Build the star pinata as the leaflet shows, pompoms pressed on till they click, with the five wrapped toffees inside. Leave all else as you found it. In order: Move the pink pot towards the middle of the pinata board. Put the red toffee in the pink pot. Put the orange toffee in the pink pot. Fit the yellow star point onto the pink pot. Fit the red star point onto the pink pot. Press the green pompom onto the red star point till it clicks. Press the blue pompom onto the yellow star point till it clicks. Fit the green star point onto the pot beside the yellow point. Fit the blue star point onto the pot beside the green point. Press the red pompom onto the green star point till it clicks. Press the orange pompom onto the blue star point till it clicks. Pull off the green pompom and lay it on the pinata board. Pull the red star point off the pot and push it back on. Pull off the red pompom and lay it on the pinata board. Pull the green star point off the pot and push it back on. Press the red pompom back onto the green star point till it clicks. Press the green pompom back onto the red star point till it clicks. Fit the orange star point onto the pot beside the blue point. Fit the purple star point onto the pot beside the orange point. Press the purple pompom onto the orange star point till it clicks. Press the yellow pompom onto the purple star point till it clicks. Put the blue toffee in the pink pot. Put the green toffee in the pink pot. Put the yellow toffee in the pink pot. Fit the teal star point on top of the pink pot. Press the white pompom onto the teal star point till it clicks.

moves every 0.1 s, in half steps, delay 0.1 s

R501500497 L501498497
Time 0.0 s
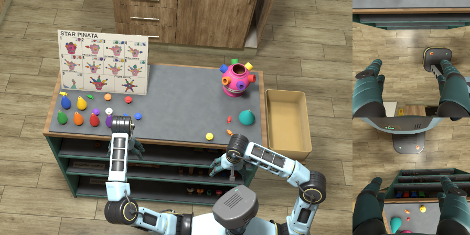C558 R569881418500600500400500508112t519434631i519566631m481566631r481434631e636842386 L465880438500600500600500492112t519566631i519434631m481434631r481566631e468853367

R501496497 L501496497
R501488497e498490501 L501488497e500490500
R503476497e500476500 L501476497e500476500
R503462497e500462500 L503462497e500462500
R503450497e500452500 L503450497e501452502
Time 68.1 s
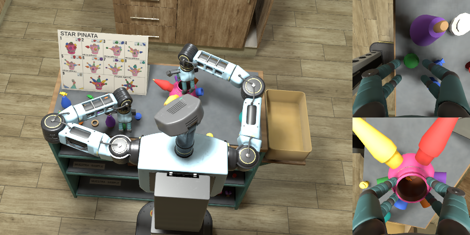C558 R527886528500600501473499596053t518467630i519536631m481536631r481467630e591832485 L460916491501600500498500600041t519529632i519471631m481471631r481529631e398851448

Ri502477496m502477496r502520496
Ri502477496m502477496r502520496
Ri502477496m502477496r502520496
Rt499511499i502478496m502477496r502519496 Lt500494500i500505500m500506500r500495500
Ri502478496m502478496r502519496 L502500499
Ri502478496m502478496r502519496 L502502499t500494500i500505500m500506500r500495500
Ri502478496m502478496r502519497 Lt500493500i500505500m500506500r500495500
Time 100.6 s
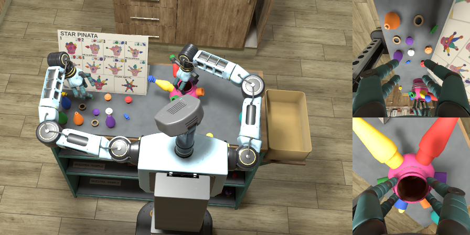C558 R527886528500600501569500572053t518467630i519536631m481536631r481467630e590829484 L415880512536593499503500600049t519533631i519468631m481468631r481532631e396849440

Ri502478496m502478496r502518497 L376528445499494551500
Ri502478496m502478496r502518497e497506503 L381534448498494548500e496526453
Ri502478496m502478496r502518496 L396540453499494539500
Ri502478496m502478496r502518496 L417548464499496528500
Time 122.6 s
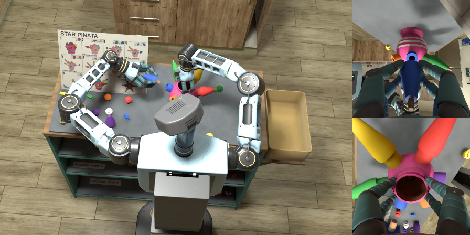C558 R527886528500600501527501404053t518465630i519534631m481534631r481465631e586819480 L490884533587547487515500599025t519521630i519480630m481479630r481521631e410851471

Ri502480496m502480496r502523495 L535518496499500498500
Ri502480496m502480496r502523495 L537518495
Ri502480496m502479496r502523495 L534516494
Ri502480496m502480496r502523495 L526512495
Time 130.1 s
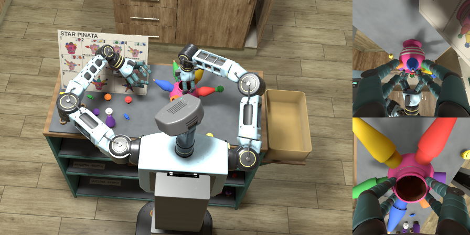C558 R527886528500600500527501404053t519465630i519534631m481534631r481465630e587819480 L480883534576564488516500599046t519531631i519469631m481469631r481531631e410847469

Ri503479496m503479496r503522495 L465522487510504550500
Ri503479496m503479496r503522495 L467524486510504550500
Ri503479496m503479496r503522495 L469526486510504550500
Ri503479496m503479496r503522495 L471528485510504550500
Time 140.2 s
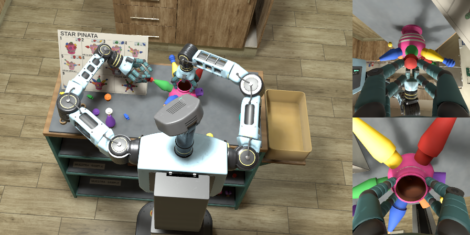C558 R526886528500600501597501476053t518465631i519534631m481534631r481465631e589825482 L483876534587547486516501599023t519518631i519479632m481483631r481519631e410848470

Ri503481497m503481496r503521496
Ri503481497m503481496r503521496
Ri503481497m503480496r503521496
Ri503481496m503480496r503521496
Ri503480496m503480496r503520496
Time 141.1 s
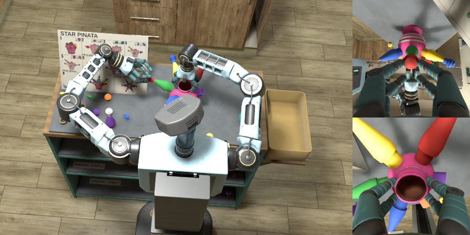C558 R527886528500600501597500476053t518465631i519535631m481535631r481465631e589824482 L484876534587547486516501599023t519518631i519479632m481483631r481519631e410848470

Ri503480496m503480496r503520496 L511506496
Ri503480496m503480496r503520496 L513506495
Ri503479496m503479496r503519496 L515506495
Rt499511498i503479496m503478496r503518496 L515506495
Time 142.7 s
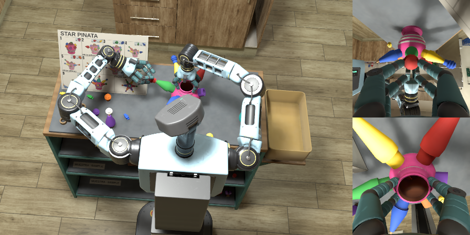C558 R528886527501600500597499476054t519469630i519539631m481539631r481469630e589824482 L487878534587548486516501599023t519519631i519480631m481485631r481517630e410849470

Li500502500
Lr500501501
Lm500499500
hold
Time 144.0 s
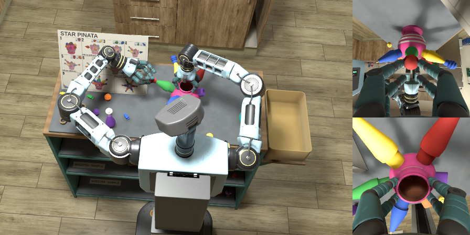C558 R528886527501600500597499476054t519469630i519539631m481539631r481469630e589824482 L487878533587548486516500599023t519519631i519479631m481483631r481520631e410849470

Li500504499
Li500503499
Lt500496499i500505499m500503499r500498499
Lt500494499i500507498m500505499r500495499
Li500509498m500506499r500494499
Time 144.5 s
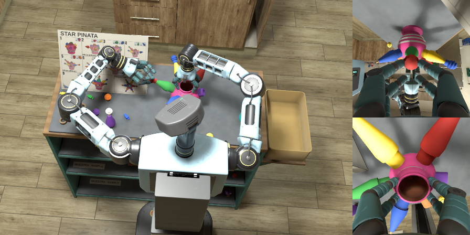C558 R528886527501600500597499476054t519469630i519539631m481539631r481469630e589824482 L487878533587548486516501599022t519519631i519480631m481485630r481517630e410849470

L504502499
L506502498t500495499i500507499m500501500r500499500
Lt500496499i500505499m500498501r500502501
Lt500497499i500503499m500496501r500504501
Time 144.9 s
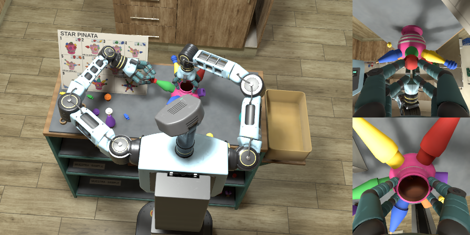C558 R528886527501600500597499476054t519469630i519539631m481539631r481469630e589824482 L487878533587548486516501599022t519519631i519481631m481489629r481513629e410849470

Li500503499m500496501r500504501
Lt500498500i500502500m500496501r500504501
hold
Li500502500
Lm500498500r500502500
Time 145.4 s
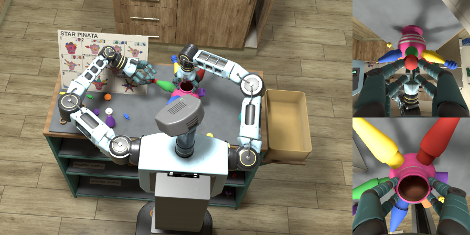C558 R528886527501600500597499476054t519469630i519539631m481539631r481469630e589824482 L487878533587548486516501599023t519519631i519480631m481484630r481518631e410849470

Li500501499
L506502498t500499499
L508504497
Li500502500
Lt500496499i500506499m500504499r500496499
Rt500506499m501479497r501512498 Lt500494499i500510498m500507498r500492498
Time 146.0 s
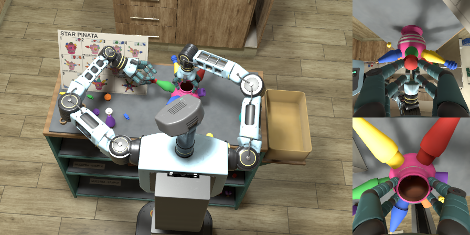C558 R528886527501600500597499476054t519469630i519539631m481539631r481469630e589824482 L488878533587548486516500599023t519519631i519480630m481483630r481519631e410849470

Lm500507498
Li500509498
hold
Lt500495499i500507498m500499500r500501500
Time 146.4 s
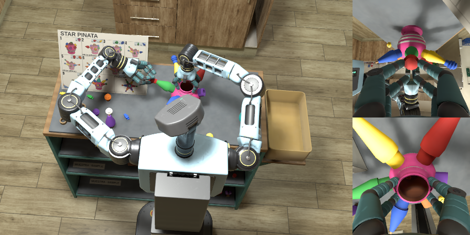C558 R528886527501600500597499476054t519469630i519539631m481539631r481469630e589824482 L488878533587548486516500599021t519518631i519481631m481490629r481512629e410849470

Lt500496499i500505499m500497501r500503501
Lt500497500i500503500m500495502r500505502
L503502497t500498500r500505502
Li500502499m500496501r500504501
L501502497
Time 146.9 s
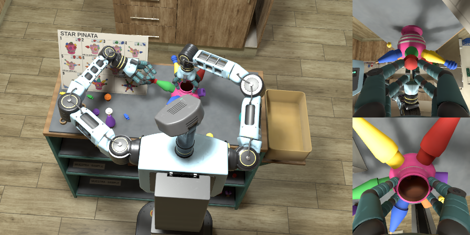C558 R528886527501600500597499476054t519469630i519539631m481539631r481469630e589824482 L488878533587548486516500599022t518519631i519480631m481486630r481516630e410849470

Lt500499500i500502500r500502500
L502500499i500502500
Rt499507499i501479497m501479497r501513497 L502500499t500498500i500504499m500501500r500499500
hold
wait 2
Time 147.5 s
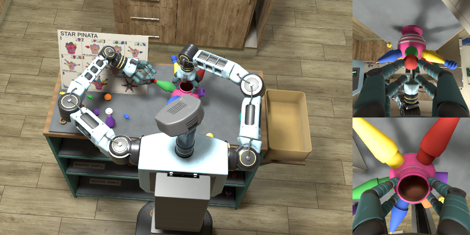C558 R528886527501600500597499476054t518469630i519539631m481539631r481469630e589825482 L487878533587548486516501599023t518519631i519480631m481485630r481517631e410849470

Lt500499500i500502500
L499500498t500500499i500499500
Lt500502500i500498500m500497500r500503500
Lt500505500i500496500m500495500r500505500
Lt500511500i500489500m500487500r500512500
Lt500513500m500488501
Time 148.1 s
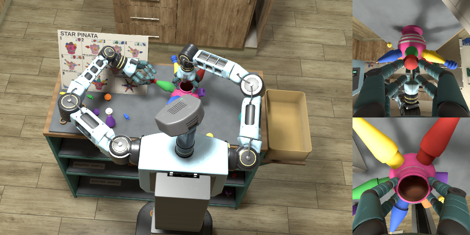C558 R528886527501600500597499476054t518469630i519539631m481539631r481469630e589824482 L487878533587548486516501599026t518520631i519478631m481483630r481519631e410849470

L490494502t500508500i500494500m500490501r500509501
L477488502t500502500
L455482506501500504500r500502500
L438480505502504510500r500501500
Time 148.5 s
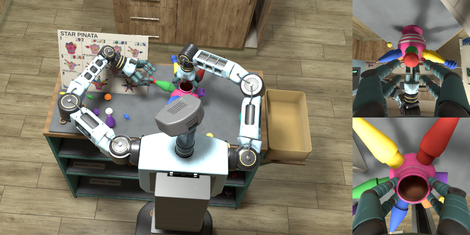C558 R528886527501600500597500476054t518469630i519539631m481539631r481469630e589824482 L486877534587547486516501599046t518531631i519469631m481471631r481529631e410849470

L429488504504508522500
L428500501506512534500
L430512496509514543500e506472504
L432520495511514547500e506472504
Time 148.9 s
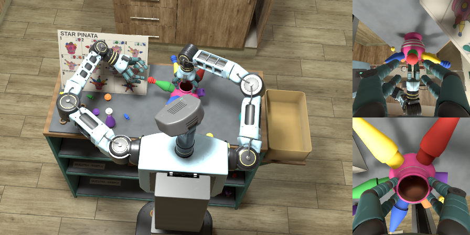C558 R527886527501600500597500476054t518469630i519539631m481539631r481469630e589824482 L475875534581556484519500598045t518531631i519469631m481471631r481530631e410847469

L435524492511514549500e505472502
L435530492511516549500e504478501
L437532491513516548500e501482497
L437534491515516548500e498486494
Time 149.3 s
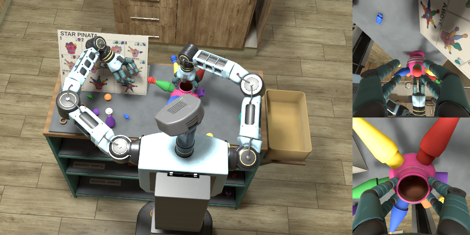C558 R527886527501600500597500476054t518469630i519539631m481539631r481469630e589824482 L464880533563576482527500596045t518531631i519469631m481471631r481530631e410843469

L439538490515516548500e497486491
R497508499 L441538490517516547500
L443540491517516547500
L443542491519516546500
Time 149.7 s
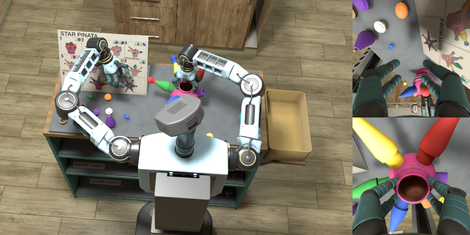C558 R527886527500600500597500476054t518469630i519539631m481539631r481469630e589824482 L453886532539591485535500594045t518531631i519469631m481471631r481530631e409840467

L447546489518516544500
L452550490520516544500
L459556492518512538500
L466560493515510531500
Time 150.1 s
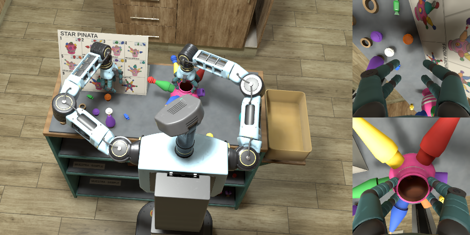C558 R527886527500600500597500476054t518469630i519538631m481539631r481469630e589825482 L443894531514599493543500590045t518531631i519469631m481471631r481530631e407841464

L477556496
L488544496
L497526497
hold
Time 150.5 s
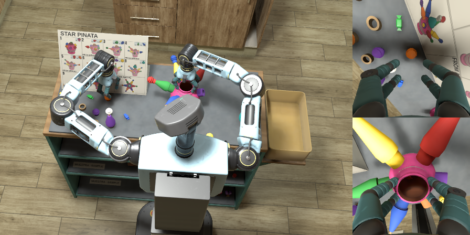C558 R527886527500600500597500476054t518469630i519538631m481538631r481469630e589825482 L438903530500600499547500588045t518531631i519469631m481471631r481530631e405843462

L502504499
hold
Ri501481498m501480498
hold
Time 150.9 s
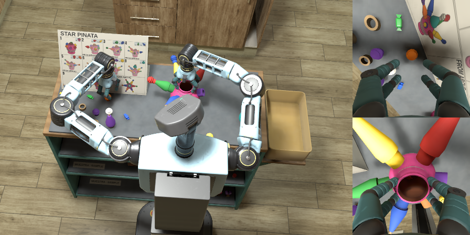C558 R527886527500600500597500476054t518469630i519538631m481538631r481469630e589825482 L438905530500600499547500588045t518531631i519469631m481471631r481530631e405843462

hold
hold
L498498501
hold
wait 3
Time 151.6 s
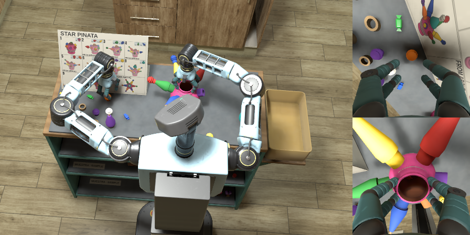C558 R527886527500600500597500476054t518469630i519538631m481538631r481469630e589825482 L438905530500600499547500588045t518531631i519469631m481471631r481530631e405843462

L502510499t500498499i500504499m500504499r500496499
L502520499
L502536499501502502500t500498500i500503500
L502546499t500500501i500499501m500498501r500501501
L502548499m500497501r500502501
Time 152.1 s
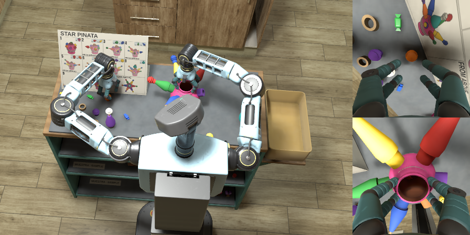C558 R527886527500600500597500476054t518469630i519538631m481538631r481469630e589825482 L438907530500600499548501588040t518529630i519473630m481474630r481527630e405844462

L502542499502500499500
L502532499m500499500r500501500
L501522497
hold
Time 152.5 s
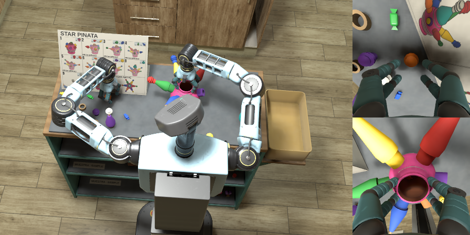C558 R527886527500600500597500476054t518469630i519538631m481538631r481469630e589825482 L438915531500600500548500588042t518529631i519471631m481471631r481528631e405846463

hold
hold
hold
L500500500t500489500i500511500m500505500r500490500
L500502500
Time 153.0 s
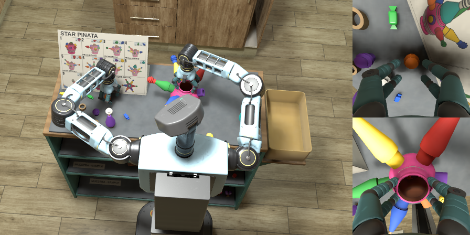C558 R527886527500600500597500476054t518469630i519538631m481538631r481469630e589825482 L438916530500600500548500588042t518529631i519471631m481471631r481529631e405847463

Lt500494500i500506500m500505500r500495500
Lt500497500i500504500m500505500r500496500
L502500499i500501500m500505500
Lt500498499i500503499m500501499
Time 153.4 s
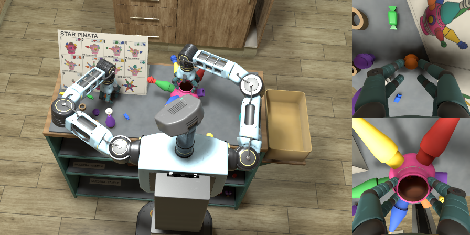C558 R527886527500600500597500476054t518469630i519538631m481538631r481469630e589825482 L438916530500600500548500588025t518520632i519479632m481477631r481520631e405847463

Lt500495498i500508497m500505498r500494498
L502498499t500494498i500510497m500507498r500492498
R499498498 L500488500t500494498i500510497m500507498r500492497
R499490498 L502474499t500493498i500511497m500506498r500494498
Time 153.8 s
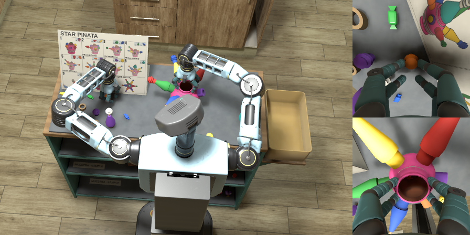C558 R527886527500600500597500476054t518469630i519538631m481538631r481469630e589825482 L438916530500600500548500588021t518519631i519481631m481483630r481514630e405847463

R499484498 L506450500495498493500t500494498i500509497m500503499r500497499
R499482498501502502500 L513430502492494484500t500495499i500508498m500500501r500501500e506476504
R501482496501514502500t500510498m501481497r501517496 L522420503486490473500t500496499i500506498m500498501e511476513
R502488495501528502500t500512498i501481497m501481497r501519496 L529420504483488466500t500497500i500505499m500496501r500504501
